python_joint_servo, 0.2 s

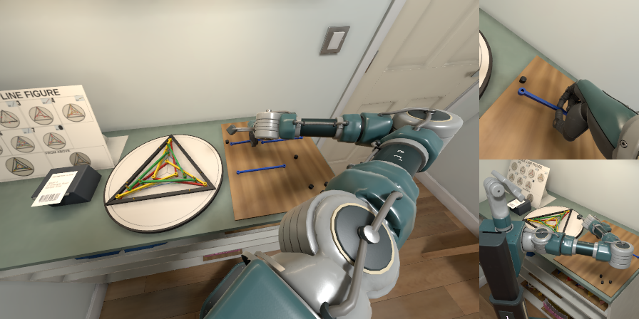R joints 102 100 -117 129 35 -69 82, 408 -433 42, 9 -6 -99, 76 -64 11, 0, tips 17 37 106, 19 53 108, 7 43 66, -9 40 59, -20 38 54. Torso joints 624. Base. Head -45 51. Camera 104 -59 519, 44 -44 -78, -71 -71 0
arm.servo_j([1.787, 1.753, -2.043, 2.251, 0.614, -1.198, 1.437])
arm.gripper.move(0.000)
arm.move_thumb(0.017, 0.037, 0.106)
arm.move_index(0.019, 0.053, 0.108)
arm.move_middle(0.007, 0.043, 0.066)
arm.move_ring(-0.009, 0.040, 0.059)
arm.move_little(-0.020, 0.038, 0.054)
torso.move(0.624)
base.move(0.000, 0.000, 0.000)
head.move(-0.784, 0.892)

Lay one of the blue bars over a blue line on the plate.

arm.servo_j([1.784, 1.637, -2.022, 2.201, 0.657, -1.151, 1.398])
arm.move_thumb(0.019, 0.053, 0.096)
arm.move_index(0.023, 0.036, 0.095)
arm.move_ring(-0.010, 0.040, 0.059)
head.move(-0.782, 0.891)
